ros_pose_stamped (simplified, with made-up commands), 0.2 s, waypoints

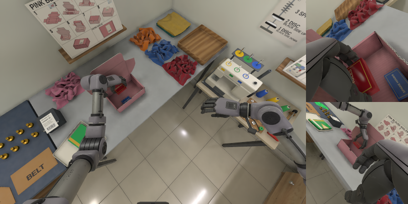R 388 -282 1054, 10 29 -95, 29 90 31, 47, tips 15 16 125, 23 78 125, 5 78 125, -14 78 122, -35 78 109. L 600 224 919, 4 -3 -100, -68 74 -5, 69, tips 15 -6 125, 24 -90 125, 5 -90 125, -15 -90 121, -36 -84 111. Base. Head 0 69. Camera 216 0 1654, 36 0 -93, 0 -100 0
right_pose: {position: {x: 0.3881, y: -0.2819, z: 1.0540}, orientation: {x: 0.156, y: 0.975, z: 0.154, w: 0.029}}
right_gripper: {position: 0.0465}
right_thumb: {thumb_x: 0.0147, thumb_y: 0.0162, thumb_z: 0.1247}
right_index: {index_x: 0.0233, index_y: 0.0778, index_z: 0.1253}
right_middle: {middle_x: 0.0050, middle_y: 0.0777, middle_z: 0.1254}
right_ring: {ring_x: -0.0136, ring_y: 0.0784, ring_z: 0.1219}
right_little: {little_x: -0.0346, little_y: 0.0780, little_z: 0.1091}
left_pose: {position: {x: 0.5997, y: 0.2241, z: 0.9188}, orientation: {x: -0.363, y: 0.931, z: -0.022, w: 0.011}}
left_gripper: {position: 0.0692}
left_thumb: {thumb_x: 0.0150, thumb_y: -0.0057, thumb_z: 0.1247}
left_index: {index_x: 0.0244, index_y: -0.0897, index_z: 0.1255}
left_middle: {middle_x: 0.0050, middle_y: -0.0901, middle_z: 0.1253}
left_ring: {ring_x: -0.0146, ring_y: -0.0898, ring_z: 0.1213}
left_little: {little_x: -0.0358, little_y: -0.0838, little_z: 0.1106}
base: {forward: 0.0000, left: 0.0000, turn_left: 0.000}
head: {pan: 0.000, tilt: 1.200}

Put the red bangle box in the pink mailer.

right_pose: {position: {x: 0.3881, y: -0.2817, z: 1.0540}, orientation: {x: 0.156, y: 0.975, z: 0.154, w: 0.029}}
right_thumb: {thumb_x: 0.0147, thumb_y: 0.0165, thumb_z: 0.1247}
right_index: {index_x: 0.0236, index_y: 0.0780, index_z: 0.1253}
right_middle: {middle_x: 0.0050, middle_y: 0.0783, middle_z: 0.1257}
right_ring: {ring_x: -0.0139, ring_y: 0.0784, ring_z: 0.1219}
right_little: {little_x: -0.0344, little_y: 0.0782, little_z: 0.1091}
left_pose: {position: {x: 0.5977, y: 0.2268, z: 0.8680}, orientation: {x: -0.359, y: 0.933, z: -0.022, w: 0.009}}
left_gripper: {position: 0.0546}
left_thumb: {thumb_x: 0.0160, thumb_y: -0.0276, thumb_z: 0.1235}
left_index: {index_x: 0.0234, index_y: -0.0768, index_z: 0.1250}
left_middle: {middle_x: 0.0050, middle_y: -0.0845, middle_z: 0.1251}
left_ring: {ring_x: -0.0146, ring_y: -0.0859, ring_z: 0.1213}
left_little: {little_x: -0.0361, little_y: -0.0856, little_z: 0.1091}
head: {pan: -0.002, tilt: 1.200}
